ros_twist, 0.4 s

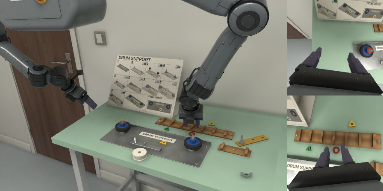R 335 -331 53, 50 11 -86, 20 -98 -1, 37. L 250 157 119, 54 -16 -83, -28 -96 0, 85. Base. Camera -599 -604 608, 81 43 -39, 44 -89 -8

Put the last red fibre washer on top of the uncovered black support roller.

right_twist: {linear: {x: 0.018, y: 0.004, z: -0.086}, angular: {x: 0.00, y: 0.00, z: 0.00}}
right_gripper: {position: 0.037}
left_twist: {linear: {x: 0.000, y: 0.000, z: 0.000}, angular: {x: 0.00, y: 0.00, z: 0.00}}
left_gripper: {position: 0.085}
cmd_vel: {linear: {x: 0.000, y: 0.000}, angular: {z: 0.000}}
